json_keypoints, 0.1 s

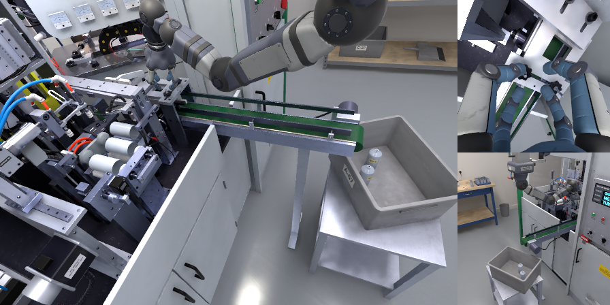R 573 -144 1040, 29 -7 -95, -22 -98 1, 37, tips 0 -27 147, 29 0 146, 0 26 146, -33 0 146. Base. Camera -2 475 1504, 35 -57 -74, -92 -36 -15
{"arm": {"points": [537.6, -134.9, 1154.1, 579.0, -115.9, 1039.4, 566.5, -171.8, 1039.9], "thumb": [0.0, -27.1, 146.6], "index": [29.5, 0.0, 146.4], "middle": [0.4, 26.3, 146.3], "ring": [-32.8, 0.0, 146.4]}, "base": [0.0, 0.0, 0.000]}

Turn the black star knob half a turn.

{"arm": {"points": [558.9, -131.8, 1157.5, 586.8, -108.1, 1039.4, 575.4, -166.3, 1040.0], "thumb": [0.0, -28.1, 146.9], "index": [28.1, 0.0, 146.5], "middle": [0.4, 28.3, 146.7], "ring": [-29.7, 0.0, 146.7]}, "base": [-0.1, 0.0, 0.000]}
